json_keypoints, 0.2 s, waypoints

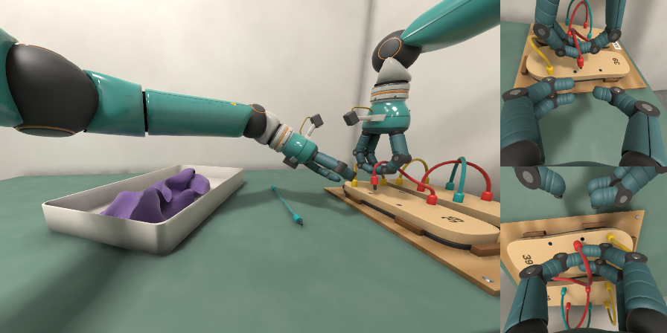R 567 -249 71, 1 0 -100, 99 13 1, 0, tips 0 -8 130, 12 6 131, -12 0 129. L 554 -180 65, -11 -86 -50, -99 4 15, 24, tips 0 21 130, 12 -20 131, -12 -20 131. Base. Camera 194 5 161, 98 5 -20, 6 -100 0
{"right": {"points": [566.4, -249.0, 190.8, 557.2, -250.5, 70.8, 577.0, -247.9, 70.9], "thumb": [0.0, -7.9, 130.1], "index": [11.5, 5.8, 131.2], "middle": [-11.5, -0.4, 129.1]}, "left": {"points": [566.9, -77.1, 125.1, 532.2, -179.5, 68.6, 575.4, -181.1, 61.9], "thumb": [0.0, 21.0, 129.9], "index": [11.5, -20.2, 130.8], "middle": [-11.5, -19.6, 130.8]}, "base": [0.0, 0.0, 0.000]}

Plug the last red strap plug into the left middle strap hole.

{"right": {"points": [573.3, -246.7, 185.8, 564.0, -248.1, 65.8, 583.9, -245.5, 65.9], "thumb": [0.0, 0.1, 124.5], "index": [11.5, -2.4, 127.4], "middle": [-11.5, -3.3, 127.1]}, "left": {"points": [567.0, -77.0, 125.0, 532.2, -179.4, 68.6, 575.8, -181.0, 61.8], "thumb": [0.0, 20.9, 130.0], "index": [11.5, -20.3, 130.8], "middle": [-11.5, -19.8, 130.7]}}
